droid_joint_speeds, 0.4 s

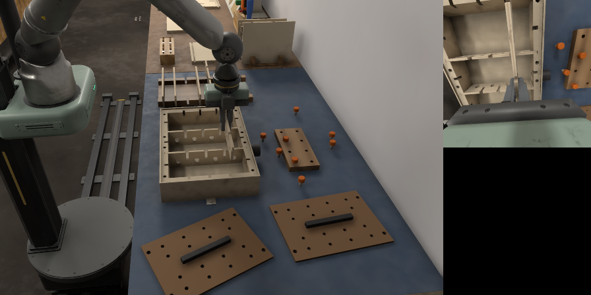R joints 42 40 24 96 -20 49 -98, 540 -230 868, 0 0 -100, 100 -2 0, 5. Torso joints 482. Base. Camera 397 -1096 1458, 12 79 -60, 99 -14 1

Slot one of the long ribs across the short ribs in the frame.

[0.08, 0.07, -0.03, -0.01, -0.02, -0.06, -0.09, 1.00, 0.000, 0.000, 0.000, 0.000]
